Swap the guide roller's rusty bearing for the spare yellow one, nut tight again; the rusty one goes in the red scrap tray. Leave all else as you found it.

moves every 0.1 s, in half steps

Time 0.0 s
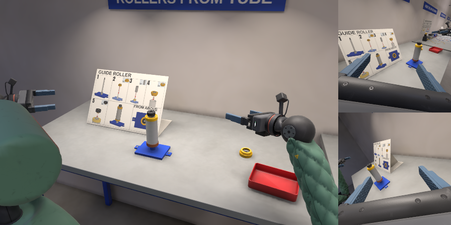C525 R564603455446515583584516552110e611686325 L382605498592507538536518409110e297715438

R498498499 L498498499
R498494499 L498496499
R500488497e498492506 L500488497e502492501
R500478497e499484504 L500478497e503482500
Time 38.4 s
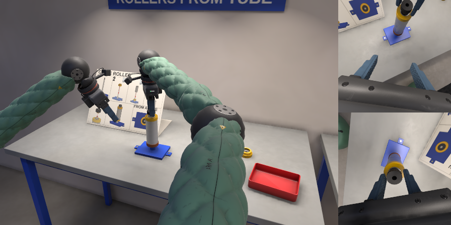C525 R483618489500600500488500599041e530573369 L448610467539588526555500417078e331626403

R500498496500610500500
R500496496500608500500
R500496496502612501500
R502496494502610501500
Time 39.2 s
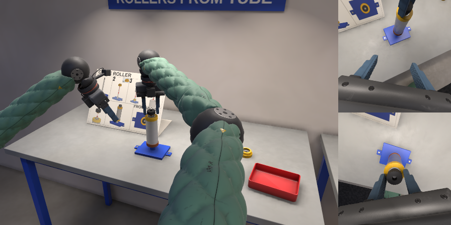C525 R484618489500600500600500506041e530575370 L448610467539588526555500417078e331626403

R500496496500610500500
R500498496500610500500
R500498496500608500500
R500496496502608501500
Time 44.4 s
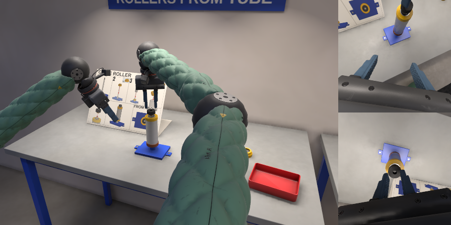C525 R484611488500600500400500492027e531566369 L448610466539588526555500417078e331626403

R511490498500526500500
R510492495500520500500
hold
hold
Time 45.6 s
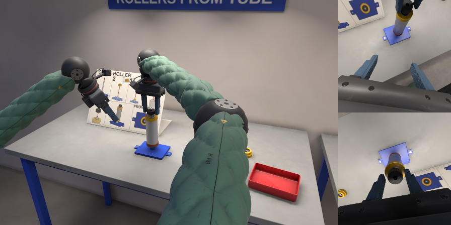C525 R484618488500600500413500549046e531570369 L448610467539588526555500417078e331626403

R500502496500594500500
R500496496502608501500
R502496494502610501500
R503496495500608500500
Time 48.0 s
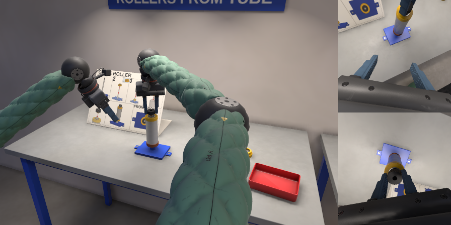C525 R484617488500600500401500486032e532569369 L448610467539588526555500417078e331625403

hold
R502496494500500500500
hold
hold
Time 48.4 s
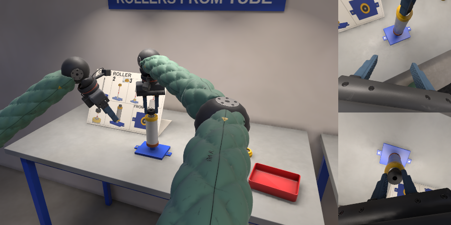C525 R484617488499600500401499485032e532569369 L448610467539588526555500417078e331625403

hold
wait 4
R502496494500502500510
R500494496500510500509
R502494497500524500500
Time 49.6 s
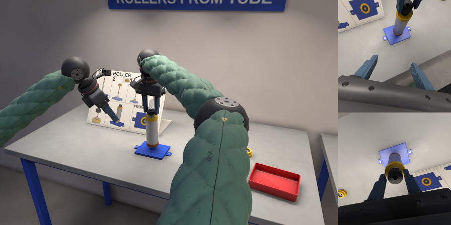C525 R484617488500600500415500553041e531569369 L448610467539588526555500417078e331625402

R500498496500606500500
R500498496500604500500
R500498496500604500500
R499498494500604500500
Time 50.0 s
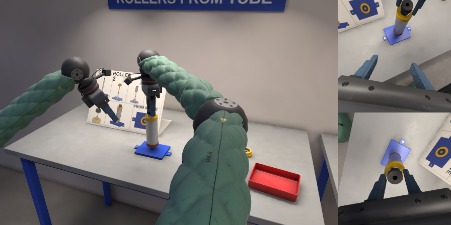C525 R484618488500600500476500597041e531569369 L448610467539588526555500417078e331625402

R500498496500604500500e464514508
R500498496502606501500 Le506504502
R500498496500606500500e464514508
R500494496500598500500
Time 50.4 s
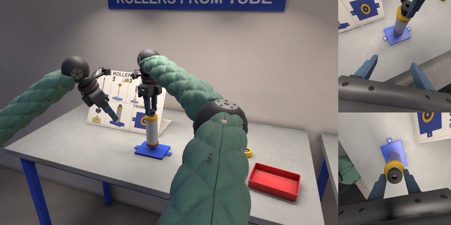C525 R484618488500600500551500586041e531570369 L448610467539588526555500417078e331625403

R500504493500562500500
hold
R500496496500504500500
R500496496
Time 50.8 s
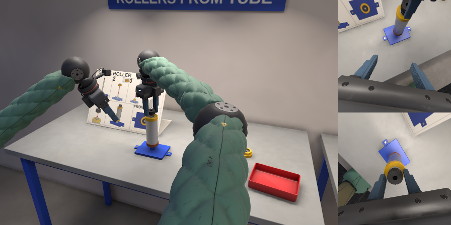C525 R484618488500600500566500575041e531572369 L448610467539588526555500417078e331626403

hold
R500496496502498501460
hold
R502496497500500500500
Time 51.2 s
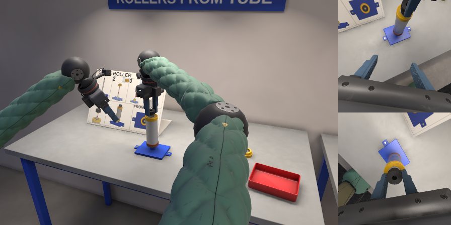C525 R484618488500600501566500575033e532572369 L448610467539588526555500417078e331626403

hold
R500496496500494500500
R500496496500456500500
R500494496500416500500
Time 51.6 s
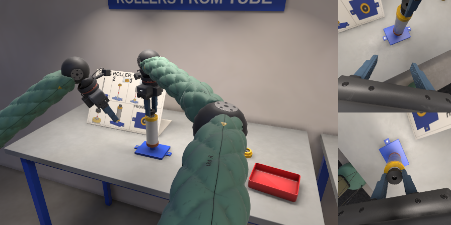C525 R484618488500600500548500588033e531571369 L448610467539588526555500417078e331626403

R500494496500394500500
R499494494500392500500
R500494493500392500500
R500494493500392500500
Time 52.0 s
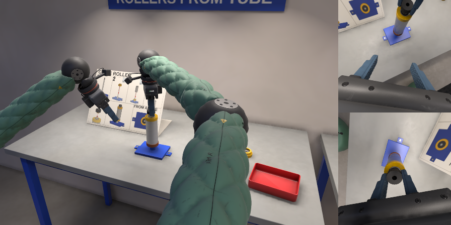C525 R484618489500600500471500596033e531570369 L448611467539588526555500417078e331626403

R500494493500392500500 L500496496
R500494493500392500500
R500492493499392502500
R500492493499392502500
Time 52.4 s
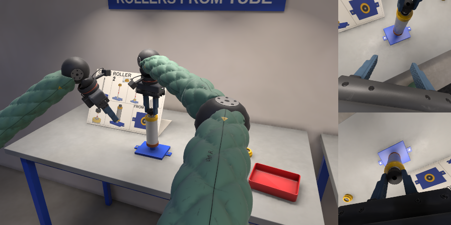C525 R484617489500600501411499546033e532568369 L448611467539588526555500417078e331626403

R500494493500394500500
R500494493499398497500
R500494493498434499500
hold
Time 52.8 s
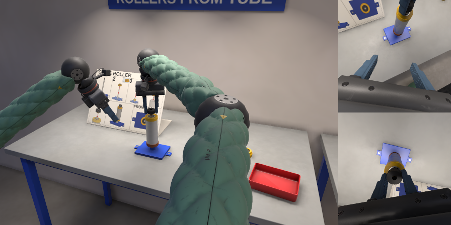C525 R484617489500600501401500490033e532567369 L448611467539588526555500417078e331626403

hold
hold
R502484494
R502474494
R500468496
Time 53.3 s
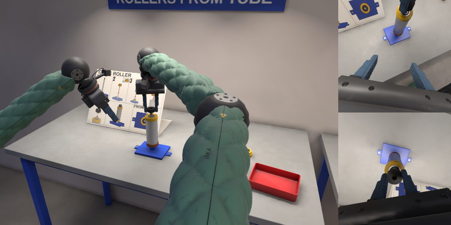C525 R484615488500600500401500489033e531566369 L448611467539588526555500417078e331626403

R502472497
R502478497500508500500
R505486496500518500500
R509490497500528500500e470512507
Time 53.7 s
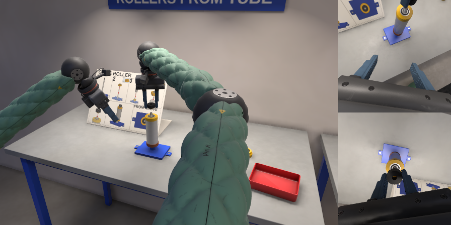C525 R484611488500600500400500496033e531564369 L448611466539588526555500417078e331626403

R519490496502534501500
R528496494500536500500
R538504493500538500500
R544508495500538500500
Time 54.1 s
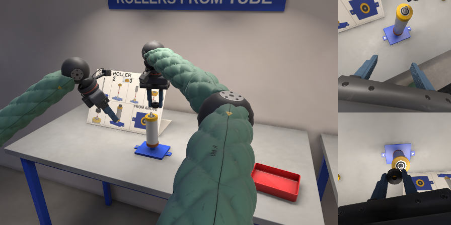C525 R489611488500600500403500522033e534565368 L448610466539588526555500417078e330625402

R549516494500538500500
R552522493500538500500
R556528494502538501500
R558536495502538501500
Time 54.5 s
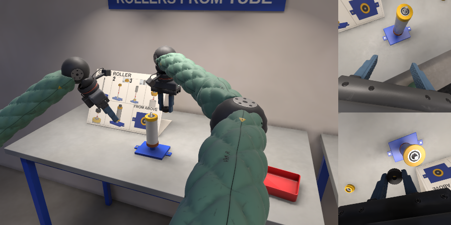C525 R500616488500600500413500549033e541569366 L448611467539588526555500417078e330624402

R561542494500538500500
R556548494500538500500
R558556495500540500500
R555562495500538500500
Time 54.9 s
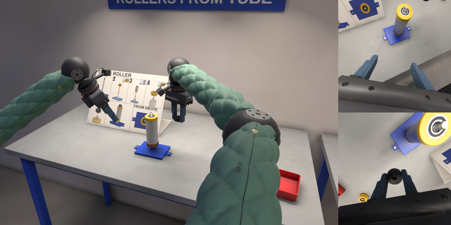C525 R513627488500600500431500572033e547575364 L448610466539588526555500417078e330624402

R551566495501538498500 L504498498
R547574494501538498500 L519502507502498497500
R542580494502538501500 L543508518506494494500e543528511
R532580494502532501500 L566516531508492491500e564536515
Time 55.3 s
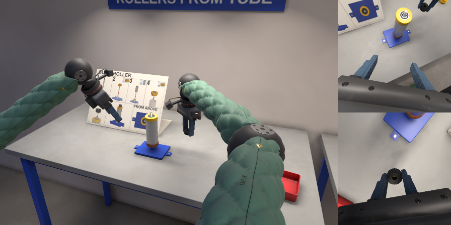C525 R523643487500600500454500589033e550583362 L453612469541587528557500418078e334627403

R525582495500524500500 L582520539510490488500
R512564496500512500500 L587520542511490486500
R506550494 L584524540511488486500
R503532495 L563520531510490488500
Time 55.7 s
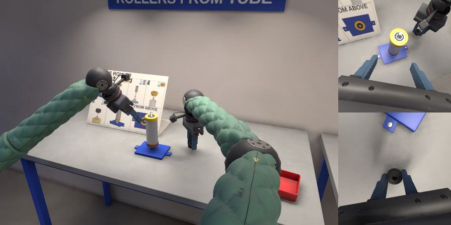C525 R527659487500600500464500593033e548590361 L470618478546581537563500422078e348633405

R502524494 L539516520509492489500
R499510494 L518508509507494493500
hold
hold
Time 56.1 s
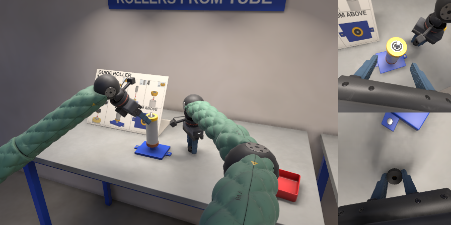C525 R527663487500600500464500593033e547592361 L476620481548577542566500425078e351637405

hold
R502496497500500500540
R500496496500500500540
R500496496500502500540
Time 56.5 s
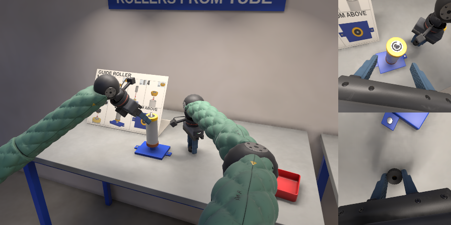C525 R527663487500600500464500593043e547592361 L476620481548577543566500425078e351637405

R500494496500502500533
hold
hold
R500494496 L501498498
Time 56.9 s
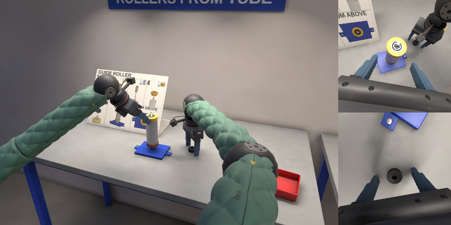C525 R527663487500600500465500594076e547592361 L476620481548577543566500425078e351637405

R500482496500502500500 L509510504
R500470496500508500500 L518524512
R500464496500520500500 L528538523
R500466496502530501500 L532544528
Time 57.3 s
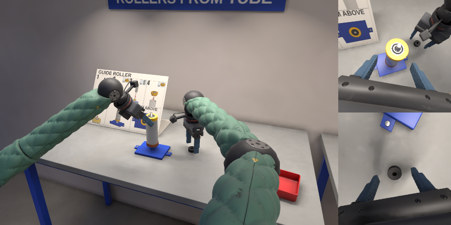C525 R527658487500600500471500596076e548590361 L479626484548577542566500425078e354638405

R500466496502534501500 L530542524
R500464496500536500500 L524532518
R499462494500536500500 L518524512
R499464494500536500500 L513518509
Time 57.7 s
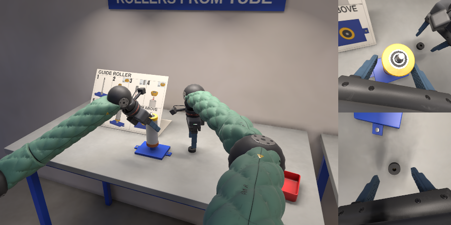C525 R527651487500600500497500600076e550587361 L484634489548577542566500425078e359641404

R500466496500534500500 L508508503
R499468497500532500500
R500474496500526500500
R500480496500518500500
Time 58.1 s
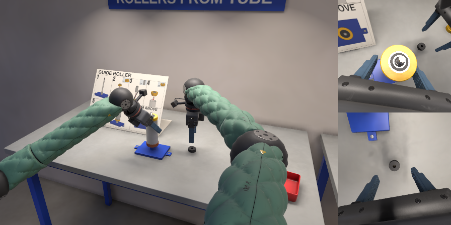C525 R527645487500600500521500598076e551584361 L485636490548577543566500425078e360641404

R500488496
hold
R500496496
hold
L501496498500502500460
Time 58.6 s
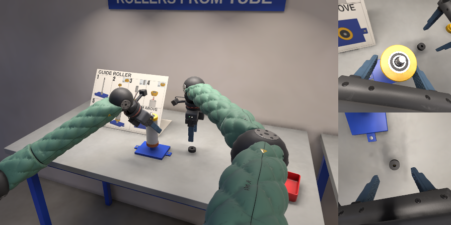C525 R527644487500600500524500597076e551584361 L485636490548577542566500425078e360641404

L501496498500502500460
L499496497502500501460
L500496496502500501460
L500496496500500500460
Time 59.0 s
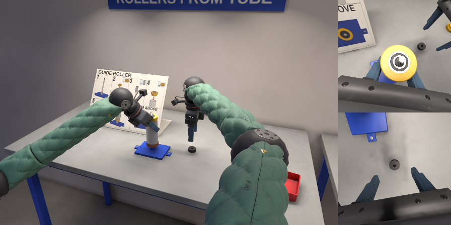C525 R527644487500600500524500597076e551584361 L485636490548577543566501425049e359641404

L502496497500500500490e517508499
L501492498500500500490
L501474498500500500490
L499450497
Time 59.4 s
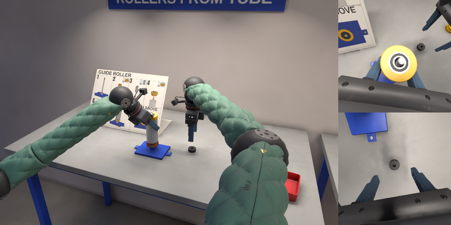C525 R527644487500600500524500597076e551584361 L485633490548577542566500425049e360641405

L500420496
R499494494502502501500 L500400496
R496492495505504508500 L500390496
R493488496507506514500 L500388496
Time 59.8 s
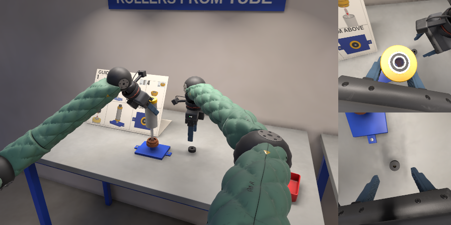C525 R526644487497600502526499597076e552584360 L485613490548577542566500425049e363633410

R485484493510510521500 L499390494e534460529
R473482487513512528500 L489398491
R463484483514514530500 L456428479
R453482481515516531500 L421456468
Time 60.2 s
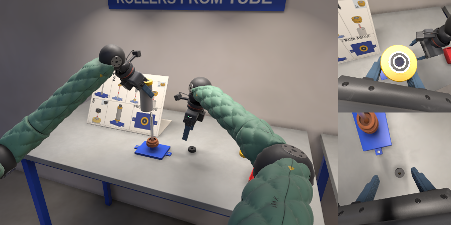C525 R520641485478597513536496593076e562589355 L479596487548577543566501425049e363625414

R445484479515514531500 L403482461
R443484478514514533500 L403492459
R441490476514516533500e510568473 L406498461e422512466
R442492479516514534500 L416498465
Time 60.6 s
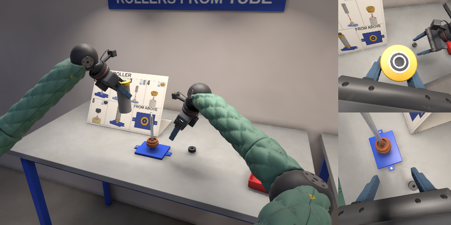C525 R507638481459587527547495588076e570600347 L459594480549576543566500425049e344625409

R447496483516514534500 L436498471
R449498486515514531500 L453496477
R455502492514514530500 L477496488
R462504500514514530500
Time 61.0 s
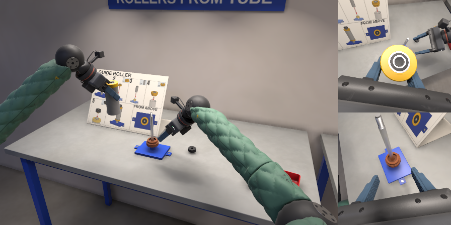C525 R497639479444572541557498582076e573614339 L450594476548577542566500425049e334625404

R475502503511510524500 L499498497
R484502502509506515500
R493498500505504508500
hold
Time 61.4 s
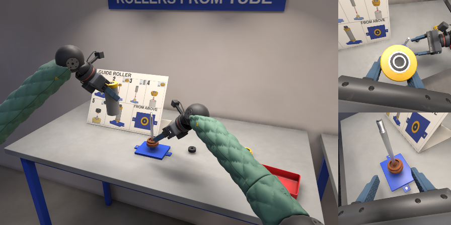C525 R494640480440565547561500579076e572621336 L450595476548577542566500425049e333625404

R500494496502500501500
hold
R498498499e486512515 Le515514507
R488508507
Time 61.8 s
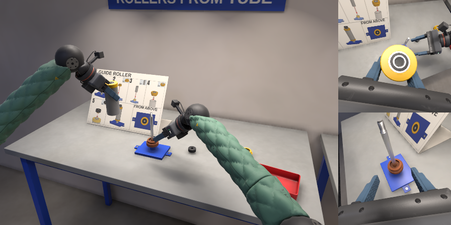C525 R494640481439564547561499579076e572622336 L450595476548577542566500425049e334626404

R479520515
R466526523
R461538527500502500500
R460536524 L500494496
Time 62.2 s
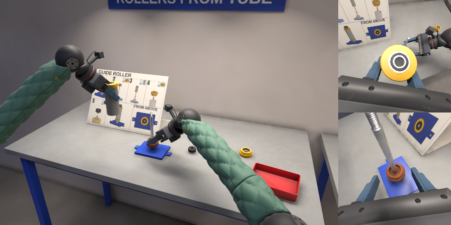C525 R486648486439564547561500579076e565624341 L450595476548577542566500425049e334626405

R471528519
R479520515
R485514509
R491506503
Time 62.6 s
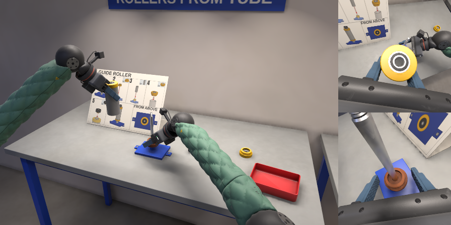C525 R481652490439564547561500579076e558626344 L450595476548577542566500425049e334626405

hold
hold
R502496497500500500460
R502496497500500500460
R502496497500500500460
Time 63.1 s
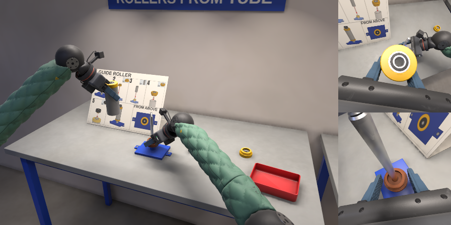C525 R481653490439564547561500579052e558626344 L450595476548577542566500425049e334626405

R500496496500500500460
R499492497500500500490
R499470497500500500490
R500444496500500500490
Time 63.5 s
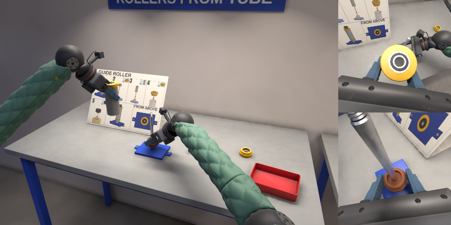C525 R481651490439564547561500579052e558625345 L450595476548577542566500425049e334626405

R500412496
R502394497
R500380496
R500382496
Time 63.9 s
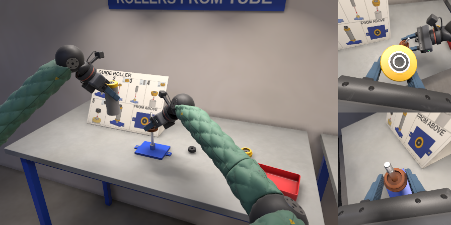C525 R481631490440564547561500579052e562615347 L450595476548577542566500425049e334626405

R502388497500504500500
R509404494499510502500
R534438484499522502500e519480496
R565470473498532499500e541498474
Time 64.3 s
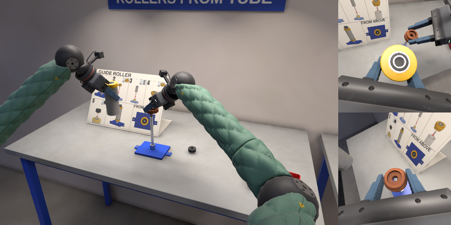C525 R484612489444565552568501573052e567606348 L450595476548577542566500425049e334626405

R590492460498534499500
R602500452498532499500
R605508448497526501500
R602512449497524501500
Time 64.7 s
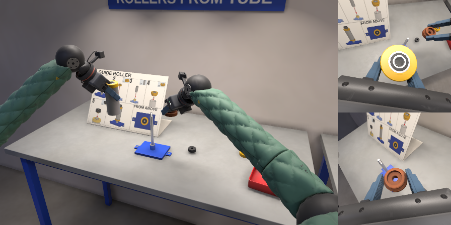C525 R505612480457566562583501555052e583607335 L450595476548577542566500425049e334626405

R601514451498522499500
R601516451498520499500
R605518448498520499500
R606518447498520499500
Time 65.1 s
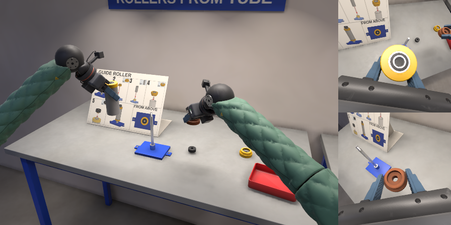C525 R527616470468567568591501541052e596610320 L450595476548577542566500425049e334626405

R602520449497520501500
R601522451497520501500
R601522451498520499500
R602522449498520499500
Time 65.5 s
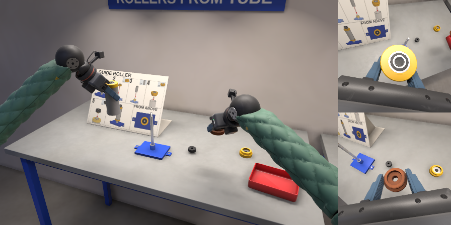C525 R549621459479568570596502527052e605612305 L450595476548577542566500425049e334626404

R603526447498520499500
R605526448498520499500
R601528451498522499500
R601528451498524499500e521506445
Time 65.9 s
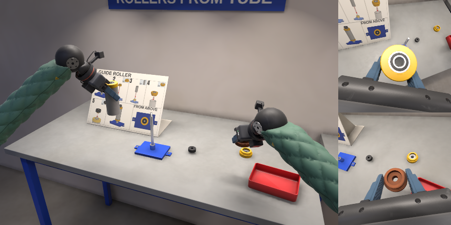C525 R571628449490569572599501512052e613614290 L450595476548577542566500425049e334626404

R603534447498526499500e521504445
R599536450498526499500
R590540453498530499500
R575540461497532501500
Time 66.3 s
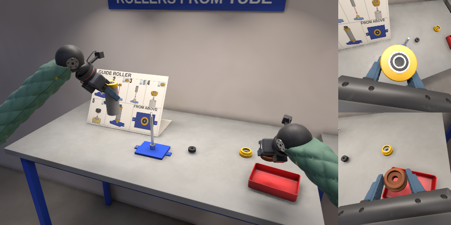C525 R592636439505570572600501492052e617615277 L450595476548577542566500425049e334626404

R550532475498528499500
R525520487498520499500
R509508494498512499500
hold
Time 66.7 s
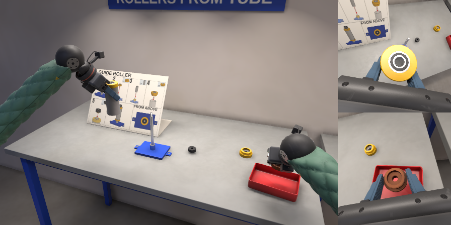C525 R599642435516571569597501476052e617617274 L450595476548577542566500425049e334626404

hold
hold
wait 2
R498498499
R498500499
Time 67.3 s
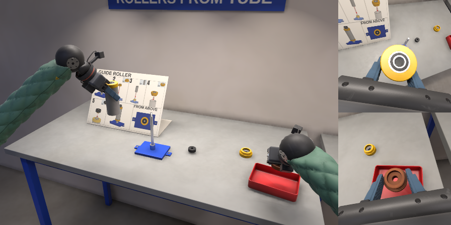C525 R599642435517571569597500476052e617617274 L450595476548577542566500425049e334626404

hold
hold
hold
R498520496
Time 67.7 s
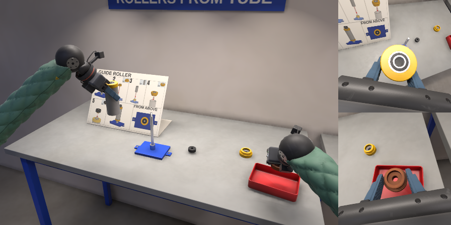C525 R599642436517571569597500476052e617617274 L450595476548577542566500425049e334626404

R495544497
R493564496
R494564494
R496556495e487524506
